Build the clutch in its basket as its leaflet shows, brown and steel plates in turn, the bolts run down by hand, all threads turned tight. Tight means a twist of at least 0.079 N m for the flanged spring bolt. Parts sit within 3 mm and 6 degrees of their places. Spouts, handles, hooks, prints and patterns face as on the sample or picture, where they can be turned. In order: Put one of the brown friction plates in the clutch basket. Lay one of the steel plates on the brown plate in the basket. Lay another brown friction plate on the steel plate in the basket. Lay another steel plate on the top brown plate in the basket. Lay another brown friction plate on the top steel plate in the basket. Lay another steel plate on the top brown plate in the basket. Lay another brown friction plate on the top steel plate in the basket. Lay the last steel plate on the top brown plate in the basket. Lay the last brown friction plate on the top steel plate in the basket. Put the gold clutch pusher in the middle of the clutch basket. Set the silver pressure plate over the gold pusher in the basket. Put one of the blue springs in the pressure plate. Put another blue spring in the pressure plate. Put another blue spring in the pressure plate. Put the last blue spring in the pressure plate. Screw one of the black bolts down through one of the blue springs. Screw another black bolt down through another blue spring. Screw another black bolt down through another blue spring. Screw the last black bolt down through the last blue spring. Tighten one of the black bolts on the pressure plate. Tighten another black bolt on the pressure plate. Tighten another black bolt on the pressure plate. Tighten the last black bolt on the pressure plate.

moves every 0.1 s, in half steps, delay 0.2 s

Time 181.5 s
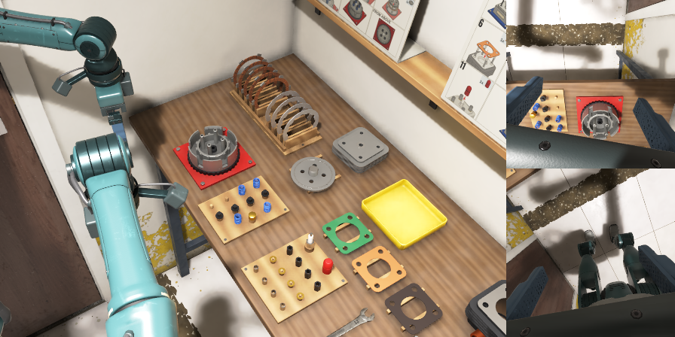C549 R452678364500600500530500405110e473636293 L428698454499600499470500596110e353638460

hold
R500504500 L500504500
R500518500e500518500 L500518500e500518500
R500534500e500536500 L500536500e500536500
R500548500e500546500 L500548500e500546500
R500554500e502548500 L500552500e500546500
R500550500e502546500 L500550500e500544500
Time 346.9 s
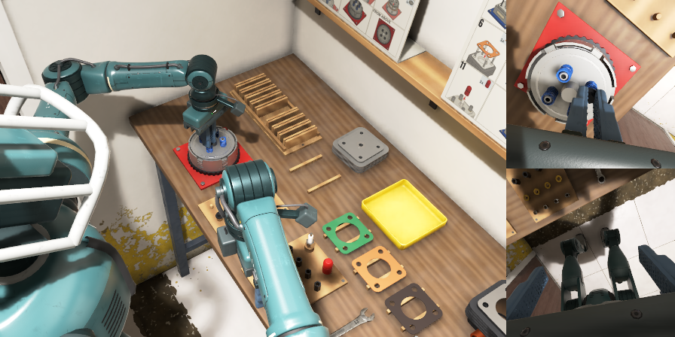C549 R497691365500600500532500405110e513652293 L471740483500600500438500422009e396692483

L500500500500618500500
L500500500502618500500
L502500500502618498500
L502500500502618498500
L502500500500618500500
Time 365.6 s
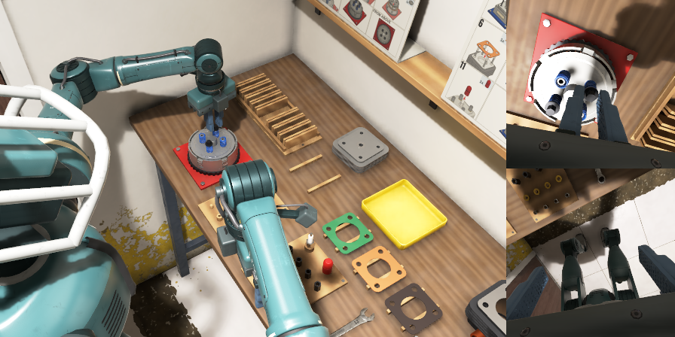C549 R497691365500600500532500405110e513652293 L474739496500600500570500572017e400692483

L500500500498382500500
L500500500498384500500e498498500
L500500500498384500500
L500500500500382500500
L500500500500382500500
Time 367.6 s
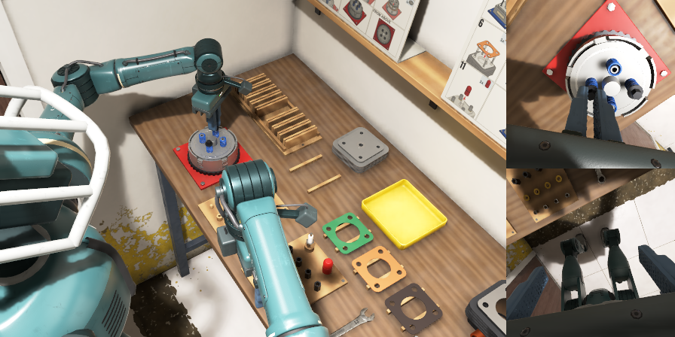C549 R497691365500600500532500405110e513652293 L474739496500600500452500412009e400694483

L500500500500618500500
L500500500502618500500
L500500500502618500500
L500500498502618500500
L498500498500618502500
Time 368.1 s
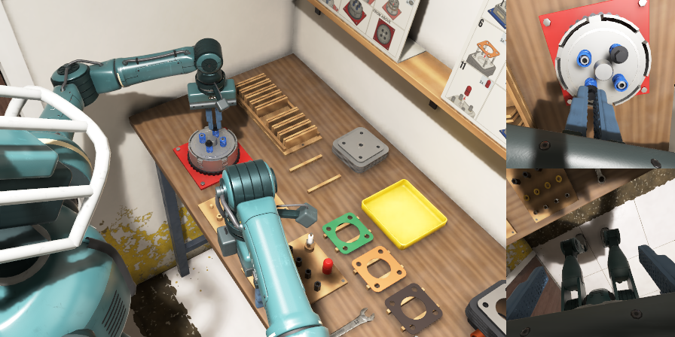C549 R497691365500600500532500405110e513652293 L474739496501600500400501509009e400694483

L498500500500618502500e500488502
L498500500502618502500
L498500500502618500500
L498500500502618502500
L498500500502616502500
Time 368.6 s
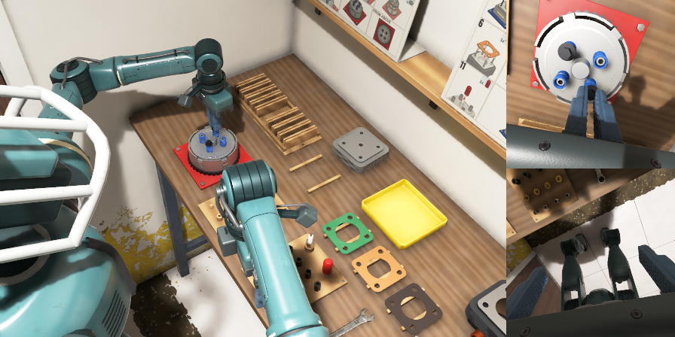C549 R497691365500600500532500405110e513652293 L474740496501600500452500588009e400692483

L498500500502616502500
L498500502502618502500
L498500502502618500500
L498500502502618500500
L498500502502618500500
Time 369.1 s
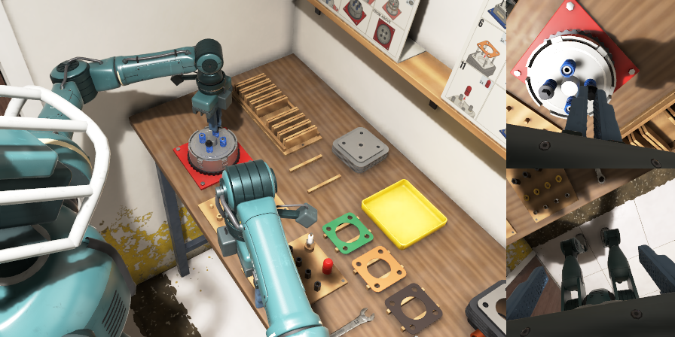C549 R497691364500600500532500405110e513652293 L474740496501600500556500583009e400692483

L498500502502618502500
L498500504502616502500
L498500504502616500500
L500500504502618500500
L500500504502618500500
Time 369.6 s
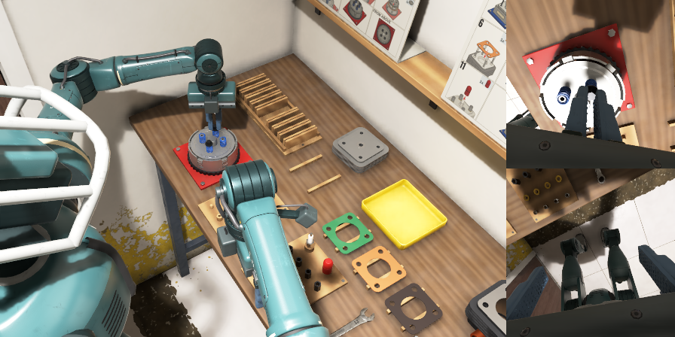C549 R497691364500600500532500405110e513652293 L474740496500600499598499479009e400692483

L500500502502610500500
L500500502502568500500
L500500502502526498500
hold
L502500502500500500500
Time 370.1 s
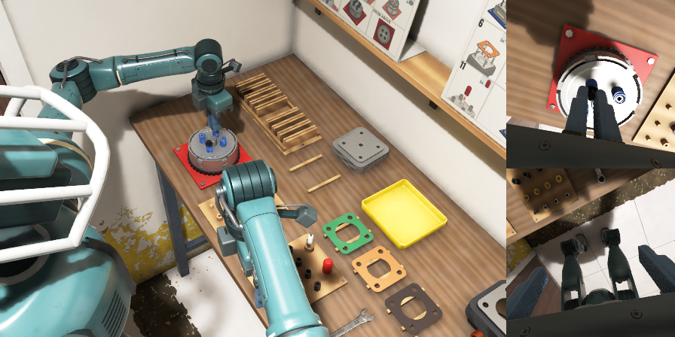C549 R497691365500600500532500405110e513652293 L474740496500600500557500418009e400692483

hold
hold
L502500502500498500510
L500500502500498500508
hold
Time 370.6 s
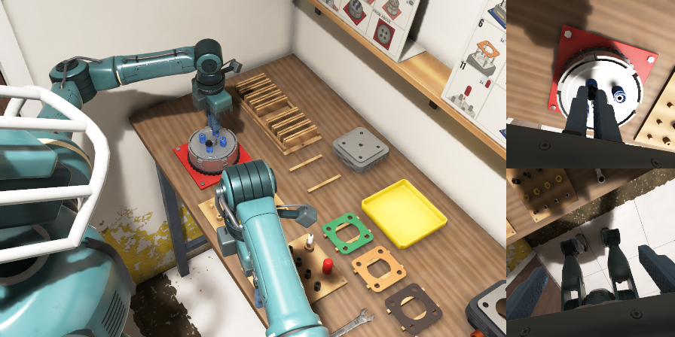C549 R497691364500600500532500405110e513652293 L474740496500600500557500418011e400692483

L500500500
L500500500500492500500
L500500500500452500500
L500500500500408500500
L500500498500386498500e498498500
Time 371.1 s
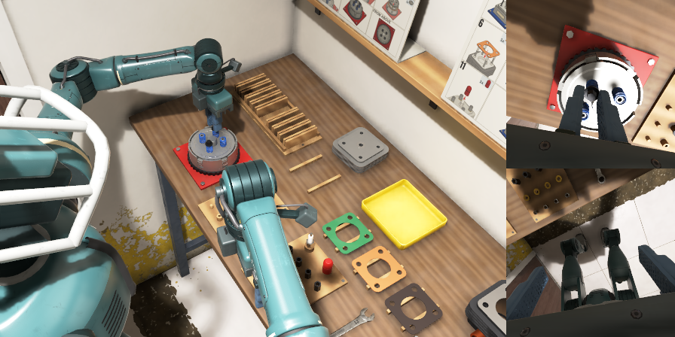C549 R497691365500600500532500405110e513652293 L474740496500600500562500422017e400692483

L500500500500384498500
L500500500498382500500
L500502500498382500500
L500500500498382500500e500494502
L500500500500382500500
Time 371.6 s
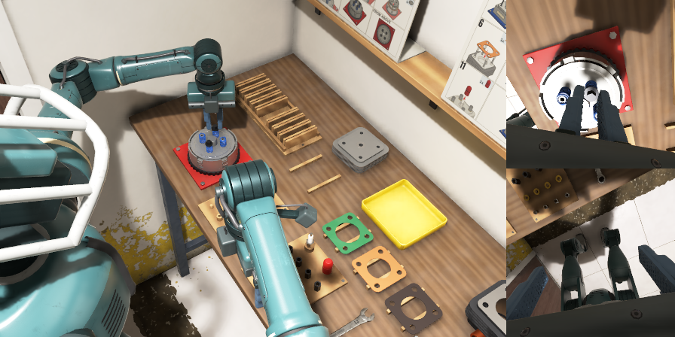C549 R497691365500600500532500405110e513652293 L474740496501600500599499515017e400692483

L500498500500382500500
L500500498498384500500
L500500500498382498500
L500500500500382498500
L500500500500382500500
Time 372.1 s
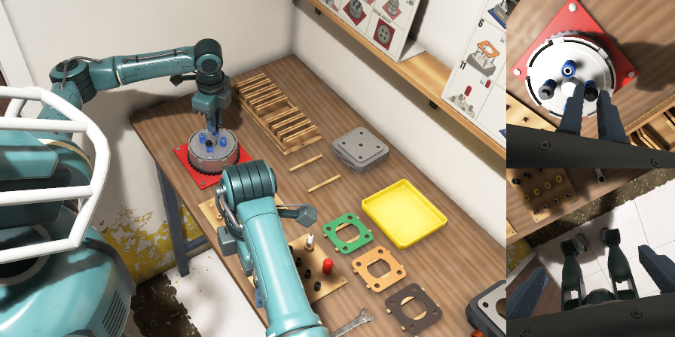C549 R497691365500600500532500405110e513652293 L474740496500600500533500594017e400692483

L500500500498382500500
L500500500498382500500
L500500500498382500500
L500502500498382500500
L500500500500384500500
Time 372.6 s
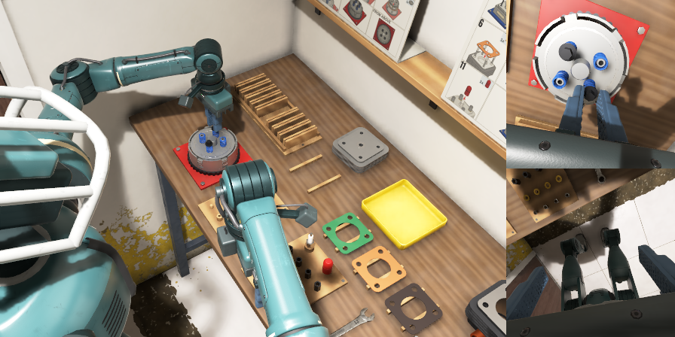C549 R497691365500600500532500405110e513652293 L474740496500600500431500573017e400693483

L500500500500384500500
L500500500500382498500
L500500500498382498500e498498500
L500500500498382500500
L500500500498382500500
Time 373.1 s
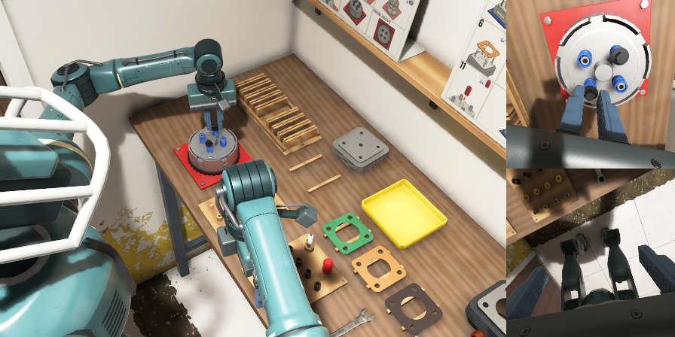C549 R497691365500600500532500405110e513652293 L474740496501600500404501473017e400694483

L500502500500390500483
L500500500500432500500
L500500500500474500500
hold
L500500500500508500500
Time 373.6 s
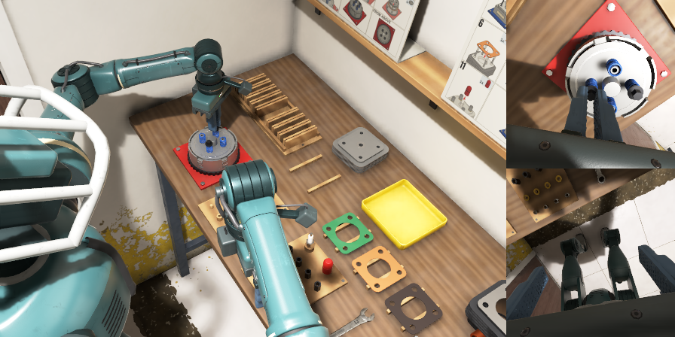C549 R497691365500600500532500405110e513652293 L474740496500600500457500410009e400694483

L500500500500550500500
L500500500502592500500
L500500500502614500500
L500500500500618500500e498490502
L500500500500618500500
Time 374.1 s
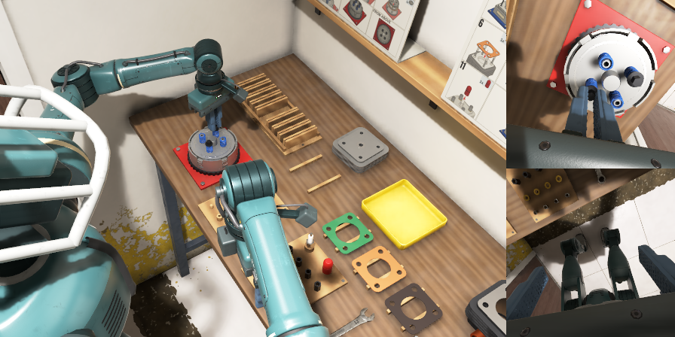C549 R497691365500600500532500405110e513652293 L474740496501600500416501446009e400694483

L500500500502618500500
L500500500502618500500
L498500500502616502500
L498500500502616502500
L498500500502618502500
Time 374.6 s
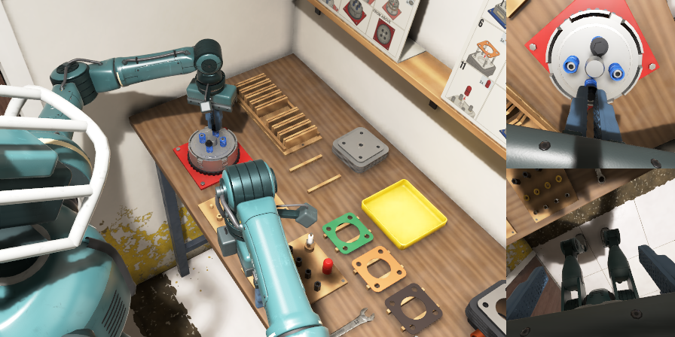C549 R497691365500600500532500405110e513652293 L474740496501600500409501541009e400693483

L498500500502618502500
L498500500502618502500
L498500500502618502500
L498500500500618502500
L498500502500618502500
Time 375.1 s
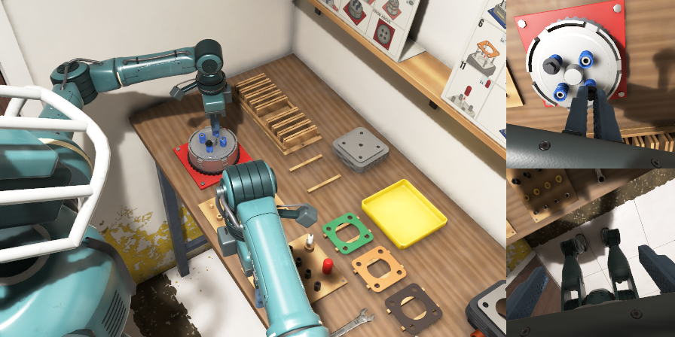C549 R497691365500600500532500405110e513652293 L474740496501600500493500600009e400693483

L498500502502618500500
L498500502502618500500
L498500502502616500500
L498500502502616500500e498490502
L498500502502618500500
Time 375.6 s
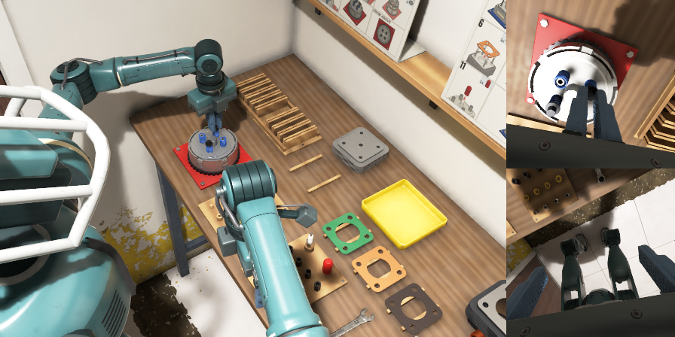C549 R497691364500600500532500405110e513652293 L474740496501600499586500552009e400692483

L498500504502618500500
L500500504502618500500
L500500502504618500500
L500498502504610500500
L500498502502568500500
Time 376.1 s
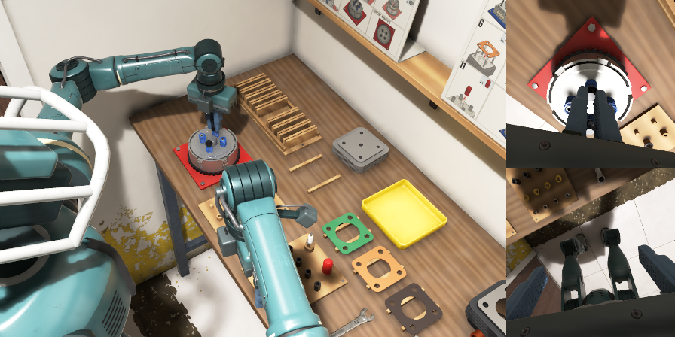C549 R497691364500600500532500405110e513652293 L474740496500600499585499448009e400691483

L500498502500524500500
hold
hold
L500498502500500500510
L500498502500500500508
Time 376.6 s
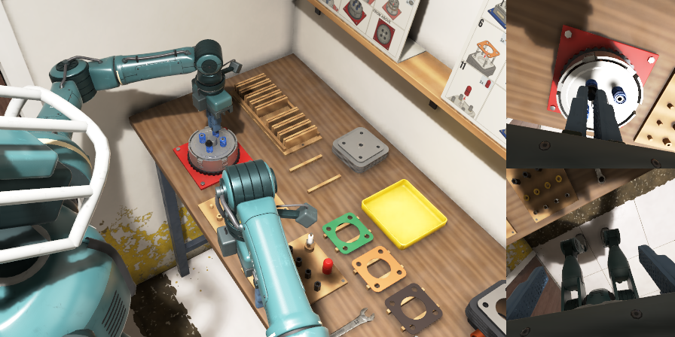C549 R497691365500600500532500405110e513652293 L474740496500600500557500418009e400691483

L502500500
hold
L500500500500492500500
L500500500500450500500
L500500500500408498500
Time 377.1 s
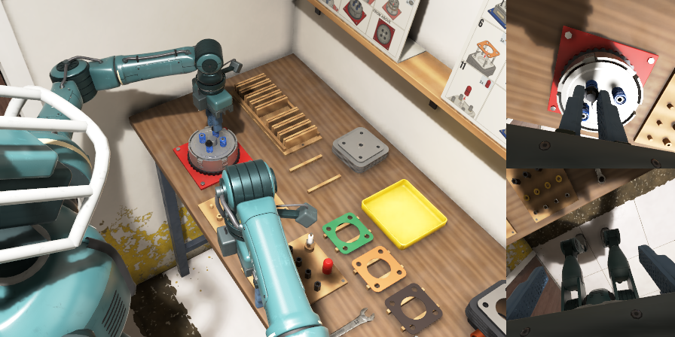C549 R497691365500600500532500405110e513652293 L474740496500600500557500418017e400691483

L500500500500386498500
L500500500498382500500
L500500500498382500500
L500500500498384500500e498498500
L500500500500382500500
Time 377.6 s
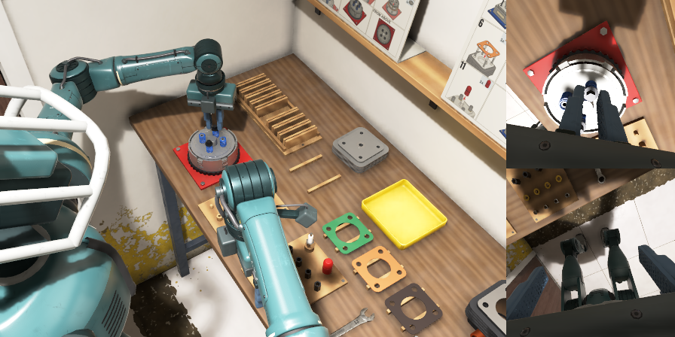C549 R497691365500600500532500405110e513652293 L474740496501600500600499493017e400692483

L500500500500382500500
L500502500498382500500
L500500500498382500500
L500500500498382500500
L500500498500384500500
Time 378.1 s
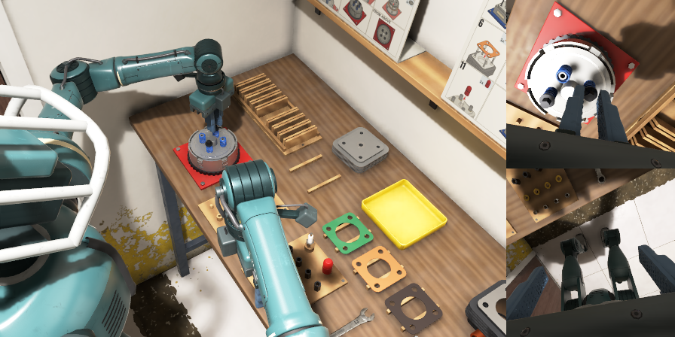C549 R497691365500600500532500405110e513652293 L474740496501600500552500585017e400692483

L500500500500384500500e498498500
L500500500498382500500
L500500500498382498500
L500500498500382500500
L500500500500382500500
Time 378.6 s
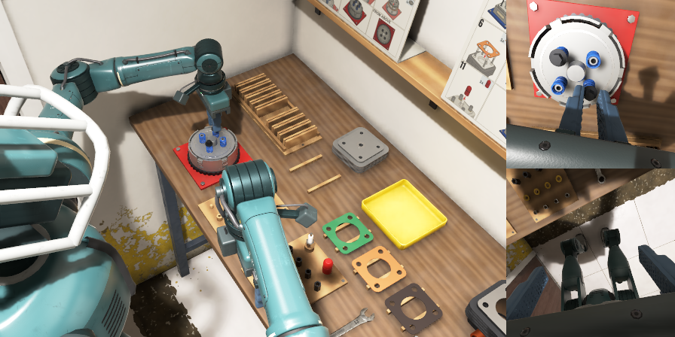C549 R497691365500600500532500405110e513652293 L474740496500600500449500586017e400693483

L500500500498382500500
L500500500498382498500e498494502
L500500500500382500500
L500500500500384500500
L500500500498384498500
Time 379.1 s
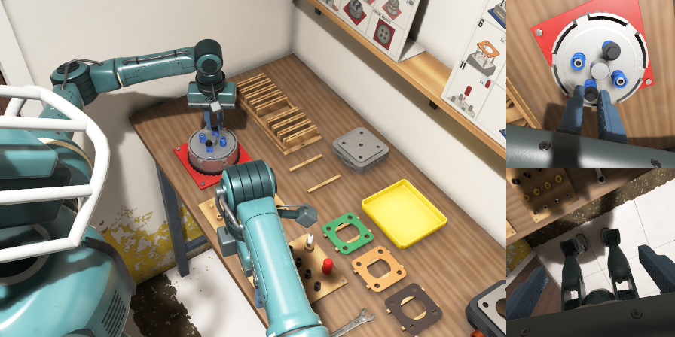C549 R497691365500600500532500405110e513652293 L474740496501600500400501494017e400693483

L500500500498382498500
L500500500500390500483
L500500500500430500500
L500500500500474500500
hold
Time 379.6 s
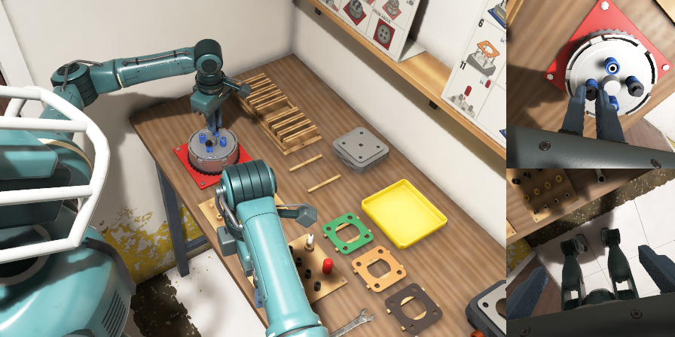C549 R497691365500600500532500405110e513652293 L474740496501600500456500410010e400694483

L500500500500508500500
L500500500500550500500
L500500500500592500500
L500500500502612500500
L500500500502618500500
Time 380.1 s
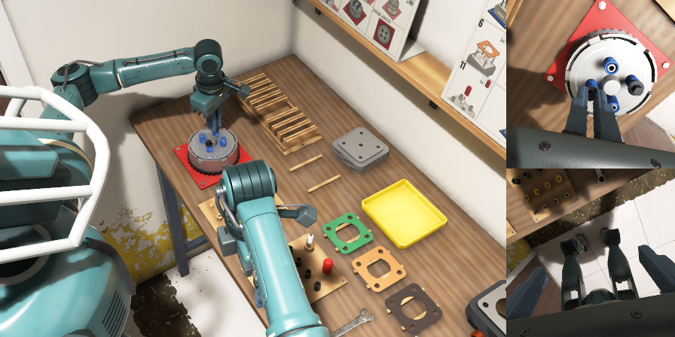C549 R497691365500600500532500405110e513652293 L474740496501600500437500423009e400694483

L500500500502618500500
L500500500502618502500
L500500500502618502500
L500500500500618500500
L498500500500618500500e498490502
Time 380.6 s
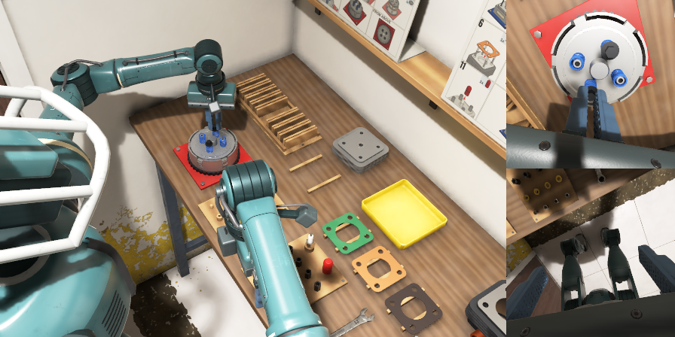C549 R497691365500600500532500405110e513652293 L474740496500600500405500530009e400694483

L498500500502618500500
L498500500502618502500
L498500500502618502500
L498500500502616502500
L498500502502616500500
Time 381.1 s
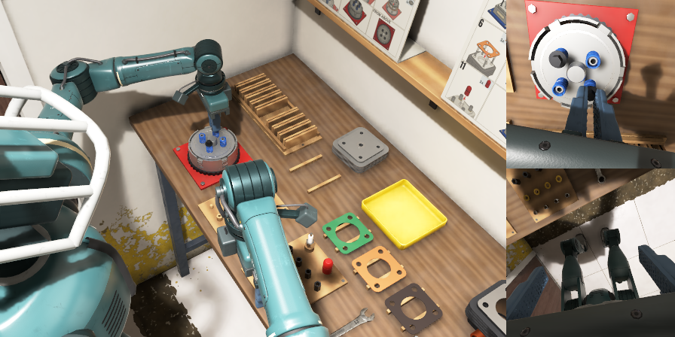C549 R497691365500600500532500405110e513652293 L474740496501600500472500596009e400692483

L498500502502618500500
L498500502502618502500
L500500502502618502500
L500500502502618500500
L500500502502618500500
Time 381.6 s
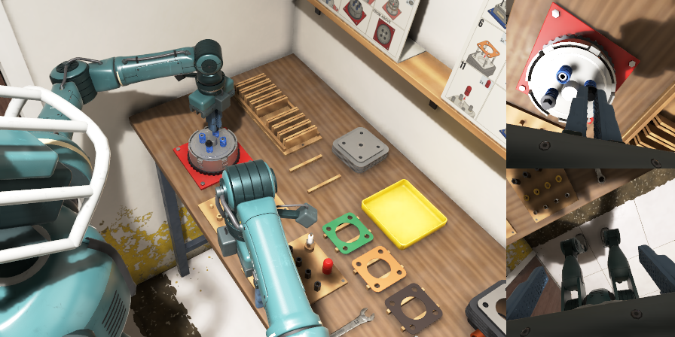C549 R497691364500600500532500405110e513652293 L474740496501600500572500569009e400692483

L498500502502618500500
L500500502502616500500
L500500502502616500500e500488502
L500500502502618500500
L500500502502610500500
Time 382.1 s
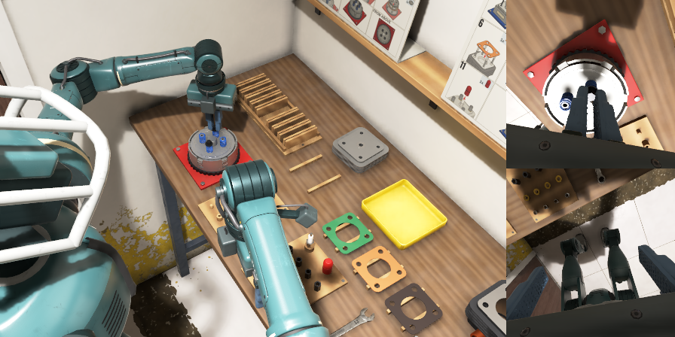C549 R497691364500600500532500405110e513652293 L474740496501600500591499458009e400691483

L500500502502570500500
hold
hold
L500500502500500500500
hold
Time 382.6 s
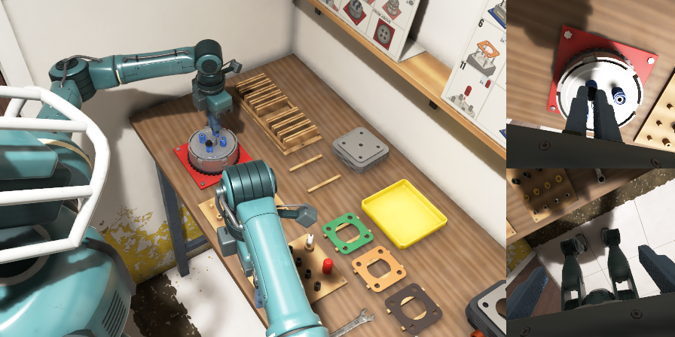C549 R497691364500600500532500405110e513652293 L474740496501600500557500418009e400691483

hold
L500500502500498500510
L500500502500498500508
hold
hold
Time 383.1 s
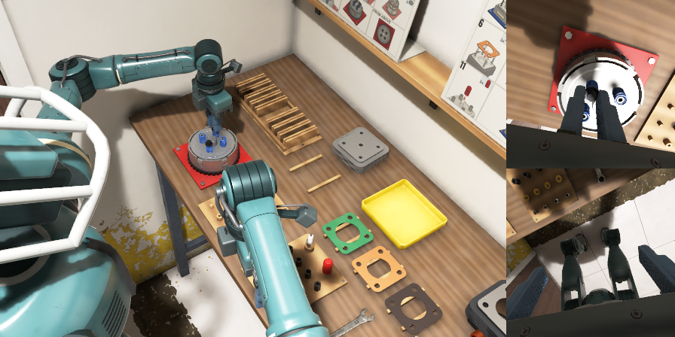C549 R497691365500600500532500405110e513652293 L474740497500600500557499418017e400691483

L500500498500492500500
L500500498500456500500
L500500500500418500500
L500500500500400500500
L500500500500394500500
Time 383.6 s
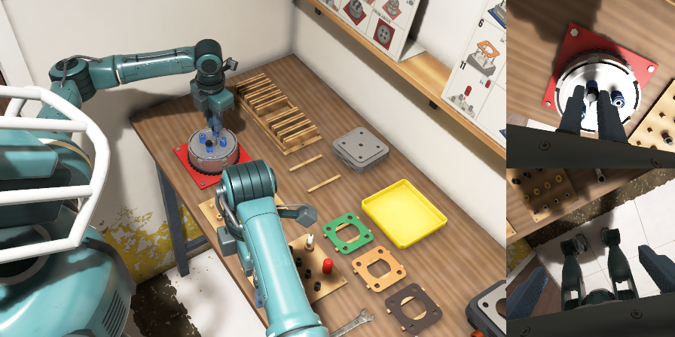C549 R497691365500600500532500405110e513652293 L474740496501600500574500432017e400691483

L500500500498394498500
L500500500498394498500
L500500500500394500500
L500500500500394500500
L500500500498394500500
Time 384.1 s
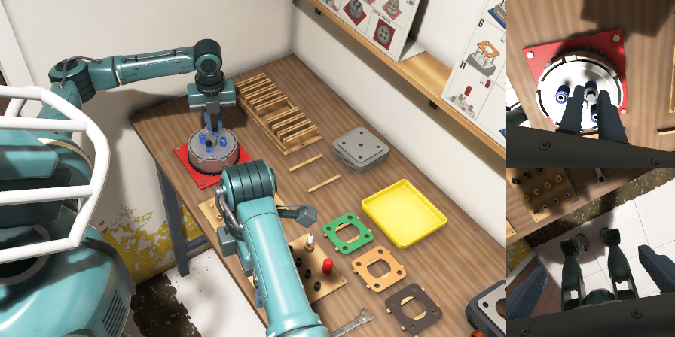C549 R497691365500600500532500405110e513652293 L474740496501600500597499523017e400691483

L500500500498394500500
L500500500498394500500
L500500500500394500500
L500500500500394500500
L500500500498396500500e500498500
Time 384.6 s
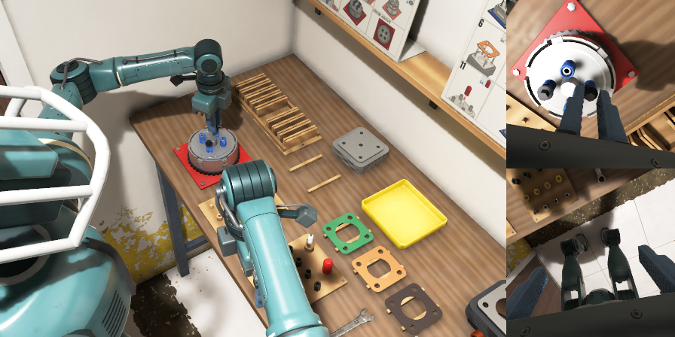C549 R497691365500600500532500405110e513652293 L474740496501600500535500594017e400692483

L500500500498396500500
L500500500500402500483
L500502500500436500500
L500500500
hold
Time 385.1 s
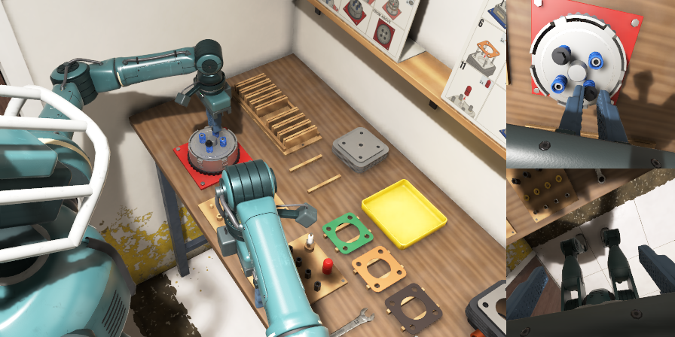C549 R497691365500600500532500405110e513652293 L474740496500600500447500585013e400693483

L500500502500508500500
L500500502500546500500
L500500502500588500500
L500500502502608500500
L500500502502610500500
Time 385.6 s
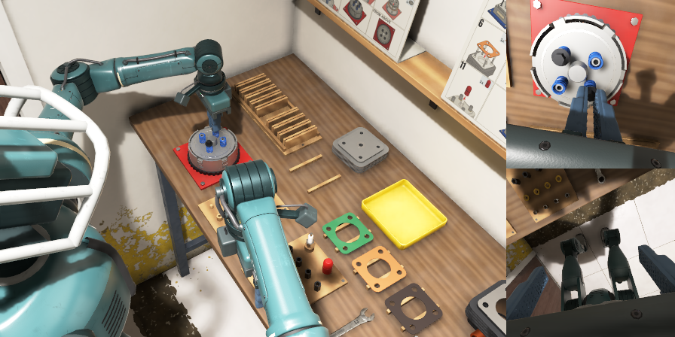C549 R497691364500600500532500405110e513652293 L474740496500600500463500593009e400693483

L500500502502610500500
L500500502502610500500
L500500502502612500500
L500500502502612500500
L500500500502612500500
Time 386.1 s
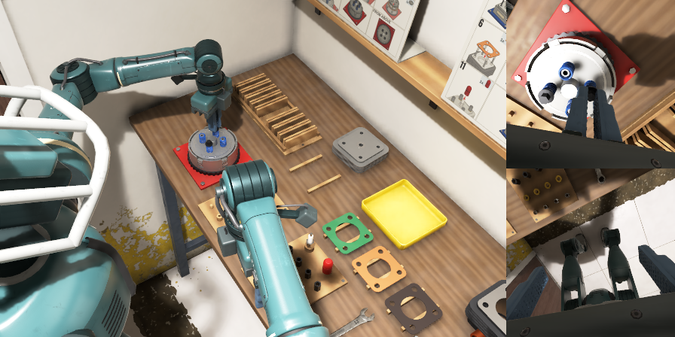C549 R497691364500600500532500405110e513652293 L474740496501600500560500580009e400693483

L500500500502608500500e498490502
L500500500502592500500
L500500500502574500500
L500500500500554500500
L500500500500536500500
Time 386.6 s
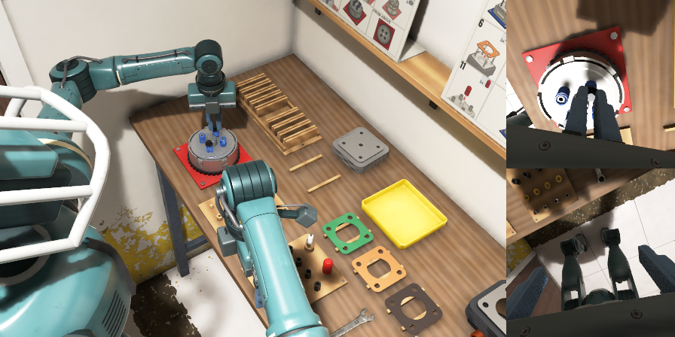C549 R497691365500600500532500405110e513652293 L474740496501600500600499500009e400691483

L500500500500518500500
hold
hold
L500500500500514500500
L500500500500524500500
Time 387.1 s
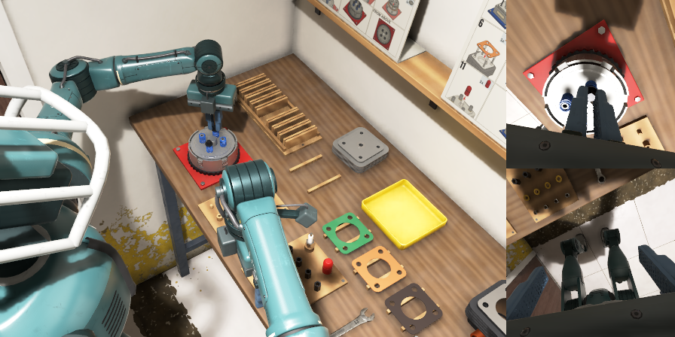C549 R497691365500600500532500405110e513652293 L474740496501600500597499478009e400691483

L500500500500518500500
hold
hold
L500500500500500500510
L500500500500500500507
